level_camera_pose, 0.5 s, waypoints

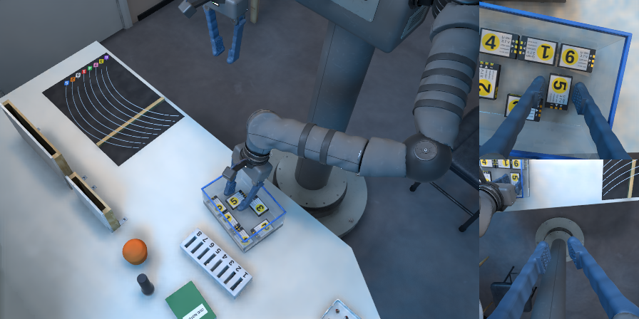R -27 711 751, 1 100 -7, -77 5 64, 26. L 0 1021 537, -26 95 -20, -62 0 79, 41. Camera 1043, 1 84 54, 100 -1 0
R493678438501600493423505564026 L500755384474595480438500579041

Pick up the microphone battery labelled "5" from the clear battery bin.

L500750384474595480439500579028
